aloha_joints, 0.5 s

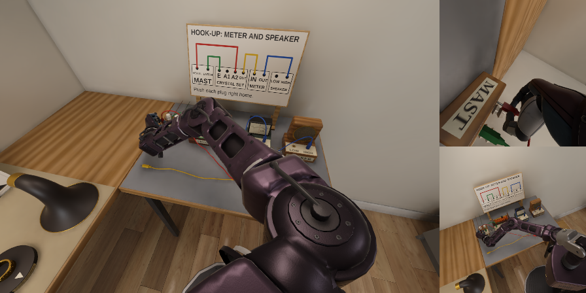R joints 80 26 -123 63 6 -68 47, 684 -302 74, 31 -92 -26, 95 31 3, 3, tips 14 26 91, 16 46 92, 5 38 52, -9 36 47, -18 35 42. Torso joints 642. Base. Head -46 49. Camera 106 -58 558, 46 -47 -75, -72 -70 0
[1.395, 0.452, -2.143, 1.097, 0.107, -1.184, 0.813, 0.04, 0.014, 0.026, 0.091, 0.016, 0.046, 0.092, 0.005, 0.038, 0.052, -0.009, 0.036, 0.047, -0.018, 0.035, 0.042, 0.642, 0.000, 0.000, 0.000, -0.799, 0.850]

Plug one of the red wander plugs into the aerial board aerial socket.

[1.387, 0.458, -2.143, 1.107, 0.086, -1.195, 0.840, 0.00, 0.016, 0.038, 0.085, 0.019, 0.033, 0.084, 0.005, 0.038, 0.052, -0.009, 0.036, 0.046, -0.018, 0.035, 0.043, 0.642, 0.000, 0.000, 0.000, -0.799, 0.850]
